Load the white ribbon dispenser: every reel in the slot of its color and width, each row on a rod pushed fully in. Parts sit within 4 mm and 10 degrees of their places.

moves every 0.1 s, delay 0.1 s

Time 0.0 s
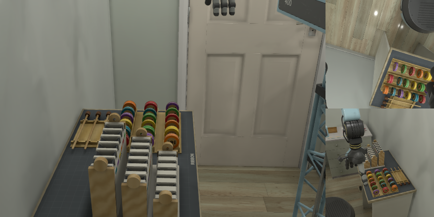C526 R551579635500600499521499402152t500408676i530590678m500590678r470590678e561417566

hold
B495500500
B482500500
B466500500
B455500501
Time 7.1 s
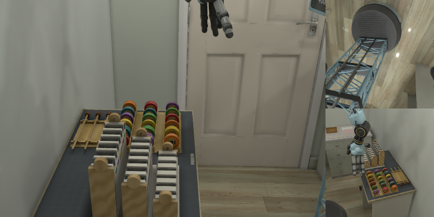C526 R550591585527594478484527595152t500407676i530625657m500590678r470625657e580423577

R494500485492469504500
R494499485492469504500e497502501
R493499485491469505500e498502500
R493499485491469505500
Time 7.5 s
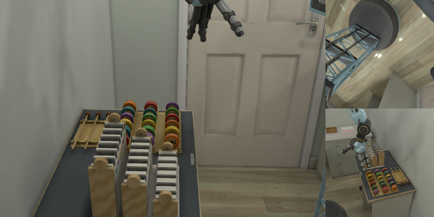C526 R548591579530593480442534574152t500407676i530625657m500590678r470625657e580424578

R493499486492469504500
R493498487492470504500
R492499487492470505500
R492499487491470505500
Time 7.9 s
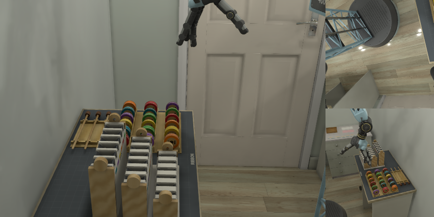C526 R545591573532593483414536535152t500407676i530625657m500590678r470625657e579425579

R492499488492470505500e498502502
R492499489492470505500e497501500
R491499489492470505500
R491499489493471505500
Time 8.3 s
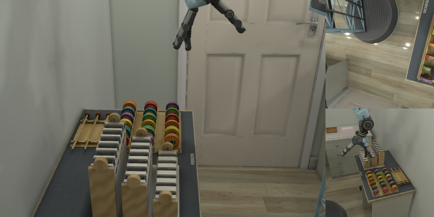C526 R541590568532594486405531489152t500407676i530625657m500590678r470625657e579426579

R491499491493471505500
R491499491493471505500e499502502
R490499491493472505500e498502501
R490499490494472504500e498502501
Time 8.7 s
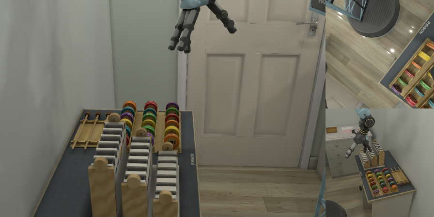C526 R538590565531595489415522451152t500407676i530625657m500590678r470625657e578427581

R490499491494472504500e499503502
R490499491494473505500e500502502
R490498491494473505500e500502502
R490498491494473504500e500502503
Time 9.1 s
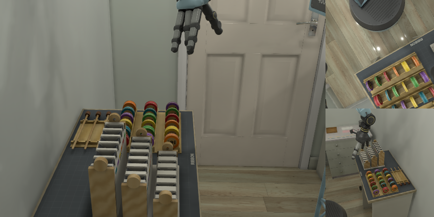C526 R533590560528596492446509417152t500407676i530625657m500590678r470625657e578428582

R490498491495474504500e499502503
R490498491495475504500e500502502
R490498492495475504500e500501502
R490497492496475504500
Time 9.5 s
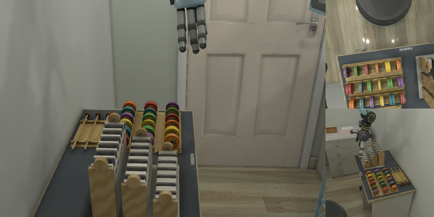C526 R529589557524597495482499402152t500407676i530625657m500590678r470625657e577429583

R490497492496476504500
R491497491496476504500
R491497492496477504500
R491497491497478504500
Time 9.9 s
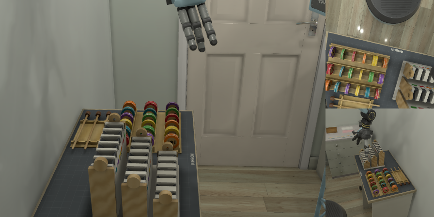C526 R524588553520598497518493402152t500407676i530625657m500590678r470625657e578430584

R490497491497478504500e499500499
R491497492497479503500
R491496492498479503500
R492496493498480503500
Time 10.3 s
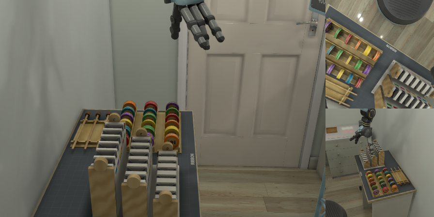C526 R520586550516599498549490414152t500407676i530625657m500590678r470625657e577430585

R492496493498481503500
R492497492498482503500
R492497493498482503500e500500499
R492496493499483503500e500499499
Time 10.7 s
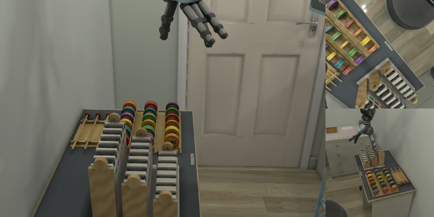C526 R517585547512599499572491432152t500407676i530625657m500590678r470625657e577431586

R493496493499484503500
R494496494499485503500
R494497495499486503500
R494497494499486502500
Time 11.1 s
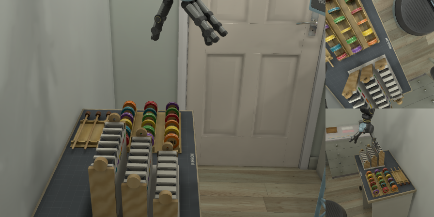C526 R513583544508600500587493452152t500407676i530625657m500590678r470625657e577432586

R494497494499487502500
R494497495500488502500e500499498
R495497496500489502500e500498497
R496497495500490502500
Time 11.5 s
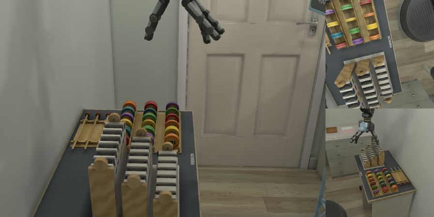C526 R511582542505600500595495470152t500407676i530625657m500590678r470625657e577432587

R496497495499491502500
R496498497499491502500
R496498497500492501500
R497498497500493501500
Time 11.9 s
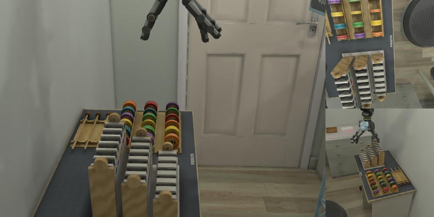C526 R509581540502600500599498484152t500407676i530625657m500590678r470625657e578432587

R497498497500494501500
R498498498500496501500
R499498499500497501500
R499499499500497501500
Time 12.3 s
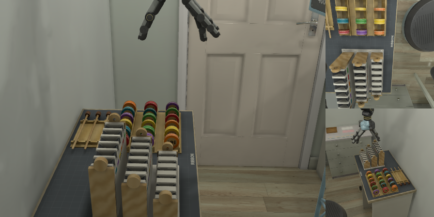C526 R508580539501600500600499492152t500407676i530625657m500590678r470625657e577433587

R499499499
R499500499500499500500
R500500499500499500500
R500500500
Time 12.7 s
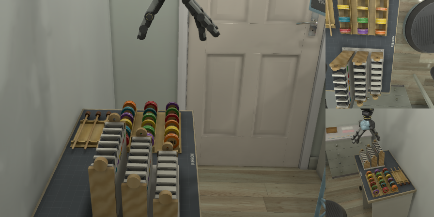C526 R507580539500600500600500495152t500407676i530625657m500590678r470625657e578433587

hold
hold
hold
R500502500
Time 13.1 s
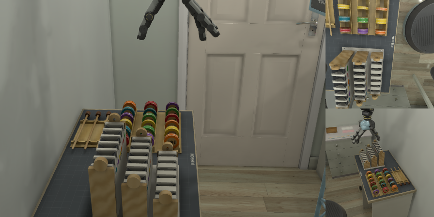C526 R507580539500600500600500496152t500407676i530625657m500590678r470625657e578433587

R500505499e499504499
R500509499e500509498
R500513500e501513499
R500517500e501517500
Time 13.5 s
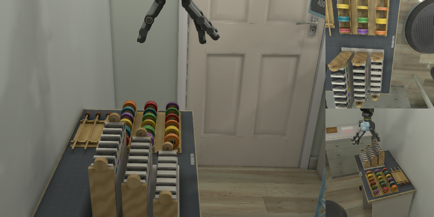C526 R507583538500600500600500496152t500407676i530625657m500590678r470625657e577435587

R500521500e500521500
R500524500e499524500
R500527500e497525500
R500526500e497524500
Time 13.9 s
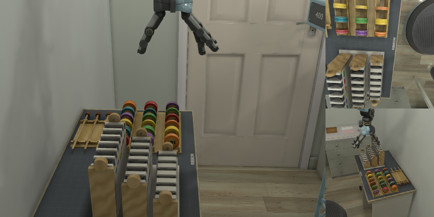C526 R507592539500600500600500496152t500407676i530625657m500590678r470625657e577443587

R500523500e499522500
R500520500e501520500
R501520500e500521500
R501521499e499521500
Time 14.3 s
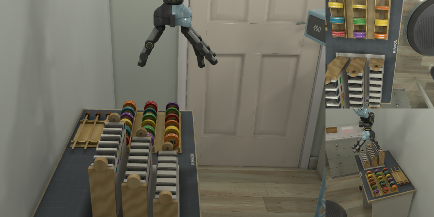C526 R507601539500600500600500496152t500407676i530625657m500590678r470625657e576453587

R500521500e499520500
R500520500e500520499
R500519500e501520499
R500520499e500521500
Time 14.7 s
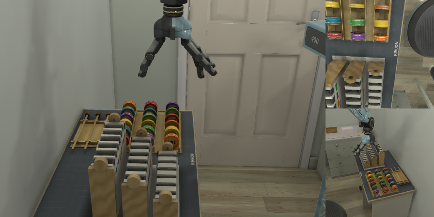C526 R507611539500600500600500496152t500407676i530625657m500590678r470625657e576461587

R500521500e500521500
R500521500e500521500
R500520500e501521500
R500520500e500521500
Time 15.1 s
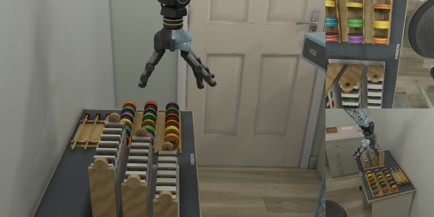C526 R507619539500600500600500496152t500407676i530625657m500590678r470625657e576470587

R500521500e500521500
R500520500e500521500
R501521500e500521500
R501520500e500520500
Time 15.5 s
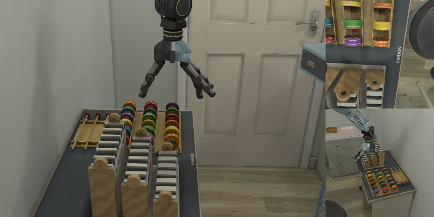C526 R507629539500600500600500496152t500407676i530625657m500590678r470625657e576479587

R500519500e500520500
R500520500e500520500
R500521500e500521499
R500522500e500522499
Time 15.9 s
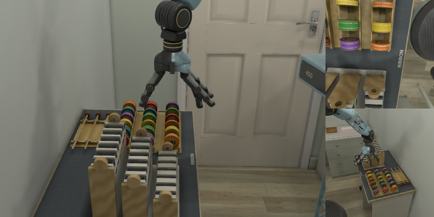C526 R507637539500600500600500496152t500407676i530625657m500590678r470625657e576488587

R500522499e500522500
R500521500e500522500
R500521500e500522500
R500521500e501521500
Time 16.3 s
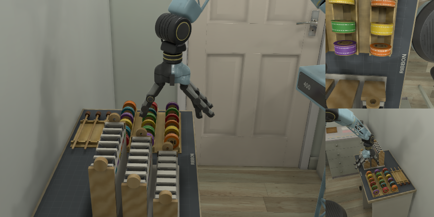C526 R507646539500600500600500496152t500407676i530625657m500590678r470625657e576497587

R500521500e500521500
R500519500e501520500
R500516500e503519500
R500513500e503516500
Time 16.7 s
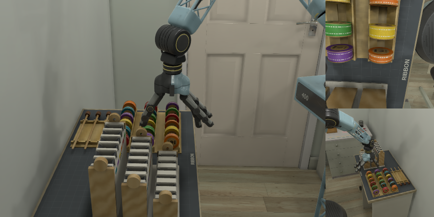C526 R507655539500600500600500496152t500407676i530625657m500590678r470625657e577506587

R500508500e502510500
R500504500
hold
hold
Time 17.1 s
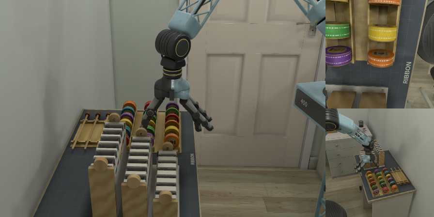C526 R507658539500600500600500496152t500407676i530625657m500590678r470625657e578510587

hold
R501506500
R502512500
R502519500
R502523500t500502500m500499500
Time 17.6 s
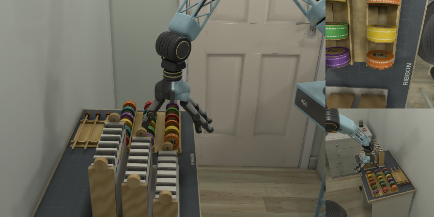C526 R507660539500600500600500496152t500407676i530625657m500590678r470625657e576511587

R502522500t500506501m500495500
R502521501t500513503m500492500
R501518501t500519504m500490500
Rt500522505m500490499
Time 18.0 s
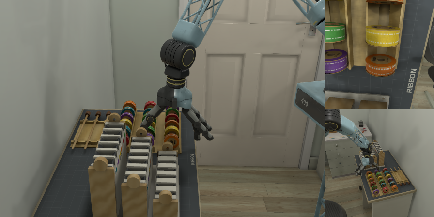C526 R507666538494600500600506496152t500400671i530625657m500585679r470625657e574511586

Rt500523506m500490500
Rt500524507m500490500
Rt500525507m500490500
R504510501t500525507m500489500
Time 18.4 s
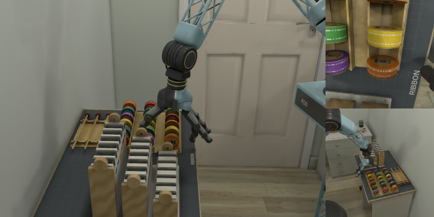C526 R507666538492600500600508496147t500402669i530625657m500572678r470625657e574511585

R504505501t500525507m500489500
R504497501t500525507m500489500
R504482500t500525507m500489500
R503466499t500524506m500488500e515493505
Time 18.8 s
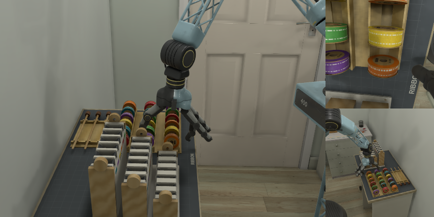C526 R507666539493600500600507496132t500404669i530625657m500560678r470625657e574511585

R495456493500500496500t500519504m500488500e516489500
R483453486500500499500t500511502m500488500e512487493
R475455480500500502500t500509501m500489500e505487487
R471459476500500504500t500510500m500489500e501489485
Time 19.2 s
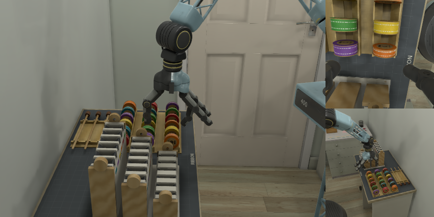C526 R504649536497600500600503496092t500429676i530625657m500545678r470625657e581505584

R471462472500500505500t500512500m500495500
R473466467500500505500t500513500m500494500
R480475459500500505500t500513500
R487485452500500506500t500512500
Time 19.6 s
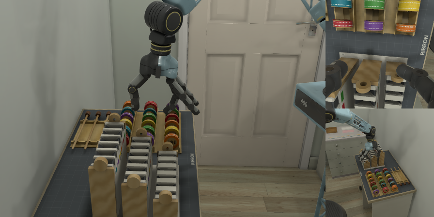C526 R493632524491600501599509496071t500441676i530625657m500535678r470625657e581501577

R493493447500500506500t500511500m500499500
R497497445500500506500t500511500e487493468
R498499444500500506500t500511500e486494468
R498500446500500506500t500507500e486495467
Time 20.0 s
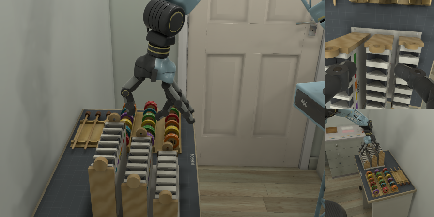C526 R489628503483598501598517496055t500454676i530625657m500533678r470625657e576497564

R497508457500500505500t500504499i500499501m500493498r500499501
R496518472i500500499m500500499r500500499
R494521488t500504500m500501500
R495518497t500504500i500500499m500497500r500500499
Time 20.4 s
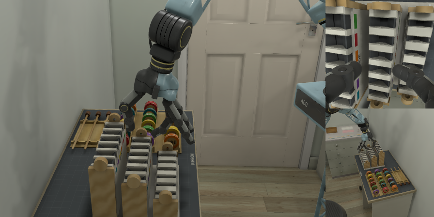C526 R487632485476597502597524496045t500461676i530624658m500529677r470624658e569497552

R498511500t500509498i500499501m500488497r500499501
Rt500501500i500505496m500502500r500505496
Rt500501500i500503497m500506501r500503497
Rt500498501i500505496r500505496
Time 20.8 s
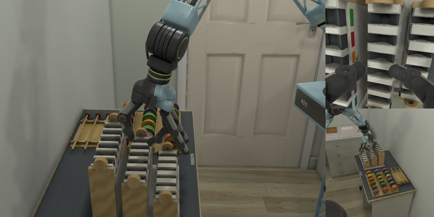C526 R486637484476597501597524495034t500467675i530620661m500524676r470620661e565500551

R500499500i500505496m500504501r500505496
R501495501t500496500i500505496m500505500r500505496
R503489503t500494500m500507500
R504486516500500499500t500494500
